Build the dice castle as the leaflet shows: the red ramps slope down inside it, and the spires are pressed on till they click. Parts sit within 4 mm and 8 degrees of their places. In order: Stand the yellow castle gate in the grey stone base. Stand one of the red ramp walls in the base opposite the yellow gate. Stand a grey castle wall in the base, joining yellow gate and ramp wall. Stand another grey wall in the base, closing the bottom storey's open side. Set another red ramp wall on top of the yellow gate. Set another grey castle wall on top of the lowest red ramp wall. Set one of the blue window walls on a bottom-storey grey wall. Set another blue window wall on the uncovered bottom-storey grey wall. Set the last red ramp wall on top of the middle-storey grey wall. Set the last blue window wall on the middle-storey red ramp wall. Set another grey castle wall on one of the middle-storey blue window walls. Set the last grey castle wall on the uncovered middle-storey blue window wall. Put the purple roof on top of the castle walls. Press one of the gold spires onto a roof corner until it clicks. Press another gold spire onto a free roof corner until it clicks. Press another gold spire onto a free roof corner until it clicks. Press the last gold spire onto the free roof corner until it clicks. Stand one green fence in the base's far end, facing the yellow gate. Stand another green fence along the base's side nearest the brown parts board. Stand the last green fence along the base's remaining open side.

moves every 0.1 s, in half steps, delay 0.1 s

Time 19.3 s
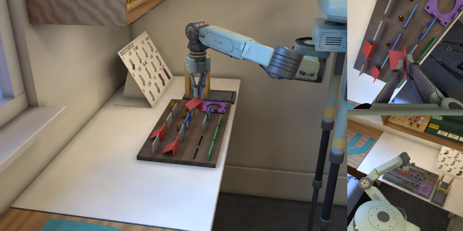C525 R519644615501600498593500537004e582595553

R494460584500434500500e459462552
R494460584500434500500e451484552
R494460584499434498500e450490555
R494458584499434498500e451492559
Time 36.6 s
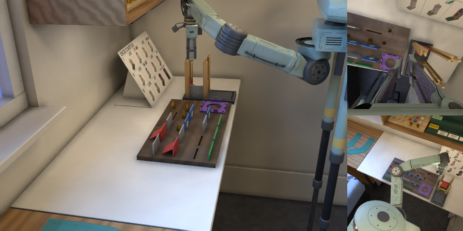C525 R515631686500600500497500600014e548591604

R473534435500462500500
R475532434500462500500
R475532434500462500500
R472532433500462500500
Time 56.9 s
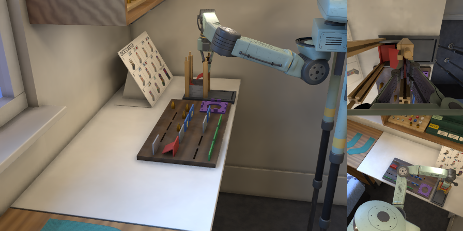C525 R535653706500600500597500478004e545596617

hold
R500500500500500500510
R500500500500500500508
hold
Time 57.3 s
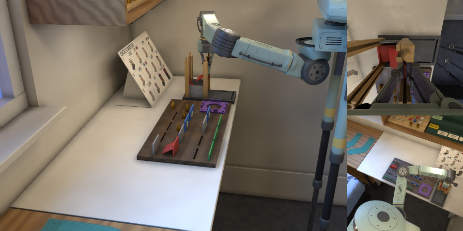C525 R535654706500600500597500478007e544596616

hold
R500494500
R500474500
R500448500
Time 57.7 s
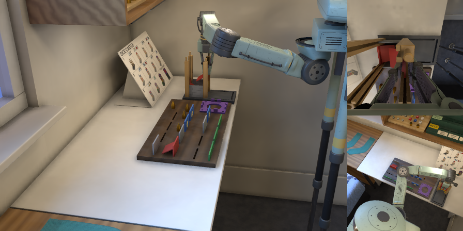C525 R535653706500600500597500478014e544596616

R500420500
R500400500
R501406493
R499424480
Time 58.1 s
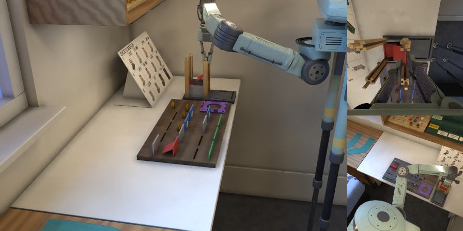C525 R535638706500600500597501478014e547589617

R496458448
R493490416
R491516399
R490530397
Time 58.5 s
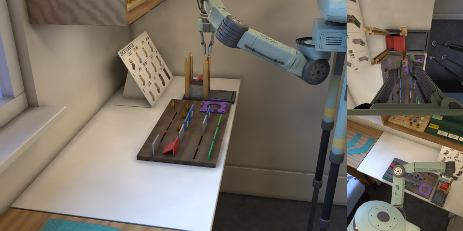C525 R534627696499600500597501478014e550585609

R491542399
R491548399
R491550399499502498500
R491552399
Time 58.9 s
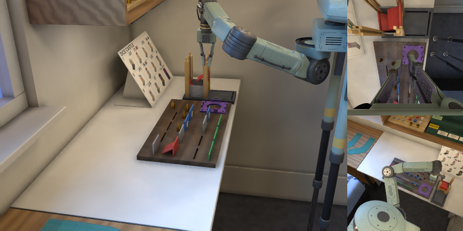C525 R532635674499600501597501478014e554591588

R490552402
R490552402
R491552399
R490552402
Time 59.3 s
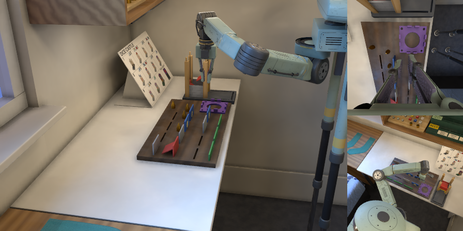C525 R530647653500600501597500477014e562600569

R491552404
R490552402
R490552402
R491552404
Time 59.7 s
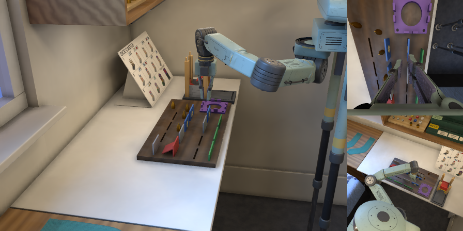C525 R528658632500600501597500477014e573609555

R492542423
R493532443
R497518468498502501500
hold
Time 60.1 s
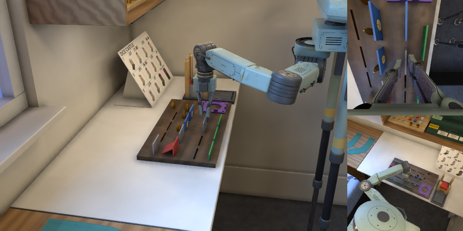C525 R526667615500600501597500477014e584615546

hold
hold
R500510500
R500520500
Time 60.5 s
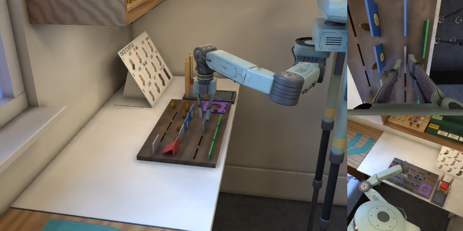C525 R526668614500600500597500476014e585616546

R498524501
R499522503
R501512502
hold
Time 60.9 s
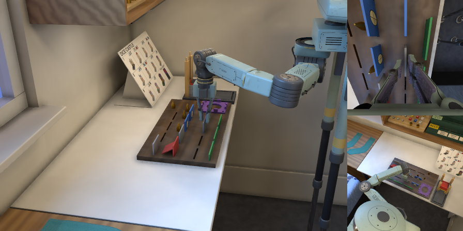C525 R526672614500600500597500476014e584618545

hold
R500500500500500500486
hold
hold
